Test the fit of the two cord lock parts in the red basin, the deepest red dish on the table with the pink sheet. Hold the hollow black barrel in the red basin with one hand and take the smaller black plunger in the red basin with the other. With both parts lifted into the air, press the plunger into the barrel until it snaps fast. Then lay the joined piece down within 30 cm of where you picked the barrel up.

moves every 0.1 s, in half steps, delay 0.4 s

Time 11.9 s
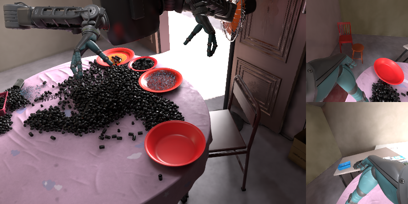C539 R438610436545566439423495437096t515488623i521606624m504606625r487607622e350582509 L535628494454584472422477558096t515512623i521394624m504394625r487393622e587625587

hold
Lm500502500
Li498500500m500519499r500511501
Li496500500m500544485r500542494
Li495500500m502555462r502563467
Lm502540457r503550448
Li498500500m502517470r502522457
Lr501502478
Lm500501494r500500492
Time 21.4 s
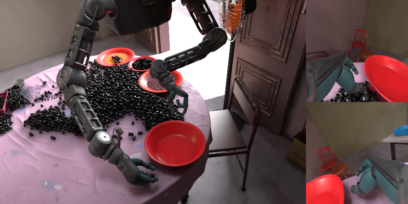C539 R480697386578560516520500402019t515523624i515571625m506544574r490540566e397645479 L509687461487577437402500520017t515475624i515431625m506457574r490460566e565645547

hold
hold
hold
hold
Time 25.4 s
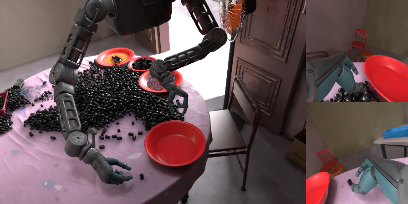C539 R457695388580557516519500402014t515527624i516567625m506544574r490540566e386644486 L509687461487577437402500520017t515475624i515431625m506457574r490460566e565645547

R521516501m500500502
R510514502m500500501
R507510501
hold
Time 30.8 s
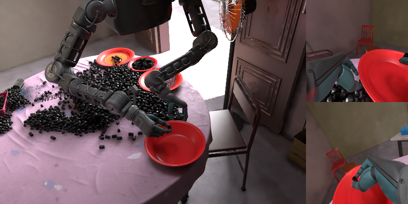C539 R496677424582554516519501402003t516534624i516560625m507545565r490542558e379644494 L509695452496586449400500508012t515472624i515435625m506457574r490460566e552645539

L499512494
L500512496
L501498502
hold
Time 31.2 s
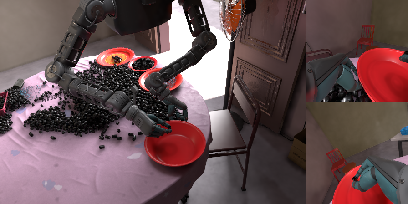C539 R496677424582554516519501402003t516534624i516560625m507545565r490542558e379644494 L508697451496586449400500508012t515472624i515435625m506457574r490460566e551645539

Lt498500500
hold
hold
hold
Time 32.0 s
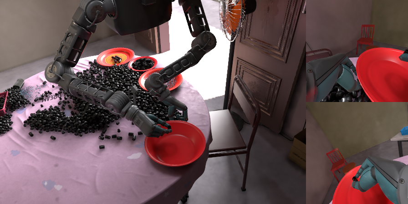C539 R496677424582554516519501402003t516534624i516560625m507545565r490542558e379644494 L508698451496586449400500508011t515472624i515435625m506457574r490460566e550645539

Rt500506498
Lt499501500
hold
hold
hold
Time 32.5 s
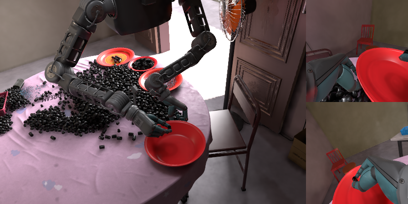C539 R496677424582554516519501402003t516534624i516560625m507545565r490542558e379644494 L508698451496586449400500508011t515472624i515435625m506457574r490460566e550645539

hold
Lt500501500
hold
hold
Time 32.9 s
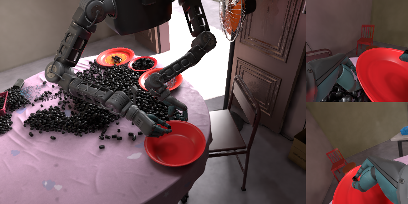C539 R496677424582554516519501402003t515535624i516560625m507545565r490542558e379644494 L508698451496586449400500508012t515472624i515435625m506457574r490460566e550645539

hold
hold
Lt499500500
hold
hold
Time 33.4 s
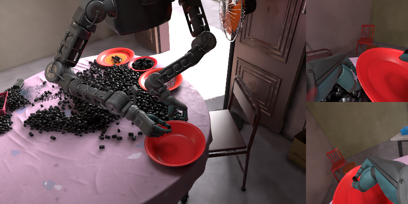C539 R496677424582554516519501402003t515535624i516560625m507545565r490542558e379644494 L508698451496586449400500508012t515472624i515435625m506457574r490460566e550645539

hold
Lt499500500
hold
hold
hold
Lt499500500
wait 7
L498504501
L497506499
L497508499
L499510498
L500500500
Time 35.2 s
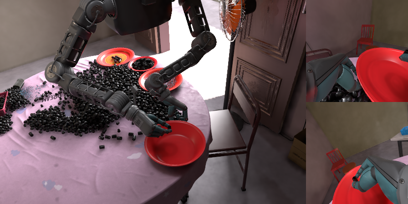C539 R496677424582554516519501402003t515535624i516560625m507545565r490542558e379644494 L508698451496586449400500508012t515472624i515435625m506457574r490460566e550645539

L501496502
hold
hold
L500500500t501500500
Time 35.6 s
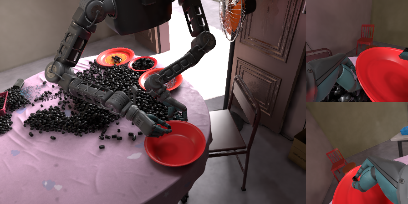C539 R496677424582554516519501402003t515535624i516560625m507545565r490542558e379644494 L508699450496586449400500508012t516472624i515435625m506457574r490460566e549645539

hold
hold
hold
hold
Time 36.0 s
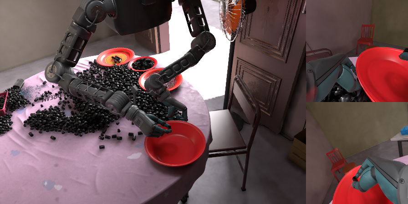C539 R496677424582554516519501402003t515535624i516560625m507545565r490542558e379644494 L508699450496586449400500508012t514472624i515435625m506457574r490460566e549645539

hold
L500502500
L501504497
hold
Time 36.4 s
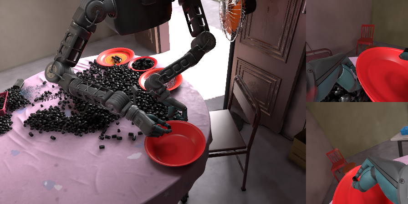C539 R496677424582554516519501402003t515535624i516560625m507545565r490542558e379644494 L508699450496586449400500508012t515472624i515435625m506457574r490460566e549645539

L500502500
hold
hold
hold
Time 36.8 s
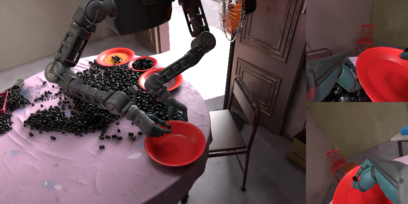C539 R496677424582554516519501402003t515535624i516560625m507545565r490542558e379644494 L508699450496586449400500508012t515472624i515435625m506457574r490460566e549645539

hold
hold
Rt499505499 L499502498499502498500
L499504498
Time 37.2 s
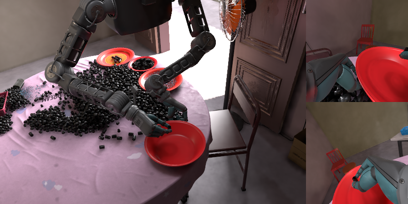C539 R496677424582554516519501402003t515535624i516560625m507545565r490542558e379644494 L508699450496586449400500508012t515472624i515435625m506457574r490460566e549646539

hold
hold
Lt499500500
hold
hold
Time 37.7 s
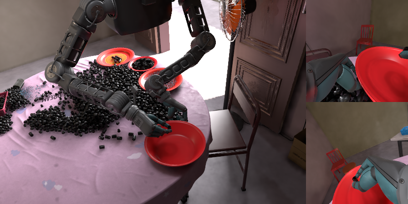C539 R496677424582554516519501402003t514534624i516560625m507545565r490542558e379644494 L508700450496586448400501509011t515472624i515435625m506457574r490460566e549646539

L499498503501498502500t499501500
Rt502505498 L497496504
L496496502
hold
hold
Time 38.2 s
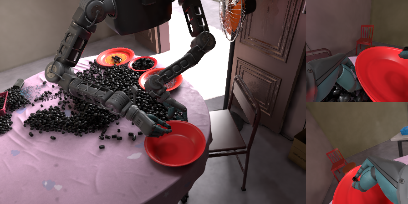C539 R496677424582554516519501402003t514534624i516560625m507545565r490542558e379644494 L508700450496586448400501509011t515472624i515435625m506457574r490460566e549646539

hold
hold
hold
hold
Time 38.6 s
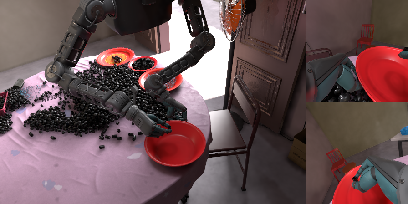C539 R496677424582554516519501402003t515534624i516560625m507545565r490542558e379644494 L508699450496586449400500508012t515472624i515435625m506457574r490460566e549646539

L502498499t500499500
L502496499t501495499i501504499m500500499r500500499
Lt500498500i500501500m500500501r499500500
Lt500496499i500503499m500500499r500500499
Lt501492498i501507498m500500497r500500497
Lt500499500i500500501m499500500r501500500
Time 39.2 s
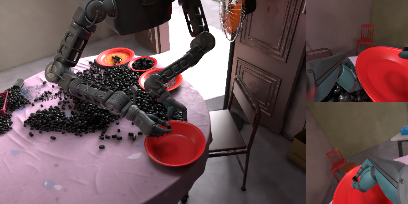C539 R496677424582554516519501402003t515534624i516560625m507545565r490542558e379644494 L508699450496586449400500508012t515473624i515435625m506457574r490460566e549646539

Lt500496499i500503500m500500499r500500499
Lt500496499i500503499m500500497r500500497
Lt499505501i499497500m500500501r500500502
Lr500500503
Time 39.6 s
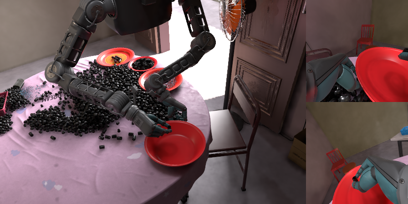C539 R496677424582554516519501402003t515534624i516560625m507545565r490542558e379644494 L508699450496586449400500508004t515467623i516439624m506456573r490460565e549646539

L501502497i499495502m500500502
Lm500500501
L499502498
hold
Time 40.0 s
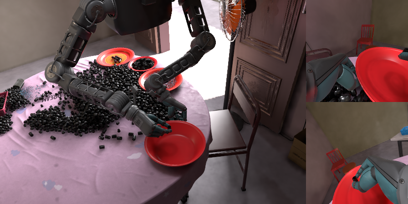C539 R496677424582554516519501402003t515534624i516560625m507545565r490542558e379644494 L508699450496586449400500508000t515464623i516441624m506457571r490460563e549646539

hold
hold
hold
hold
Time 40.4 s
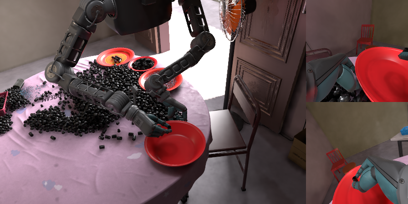C539 R496677424582554516519501402003t515534624i516560625m507545565r490542558e379644494 L508699450496586449400500508009t514471624i515436626m506457574r490460566e549645539

hold
hold
hold
hold
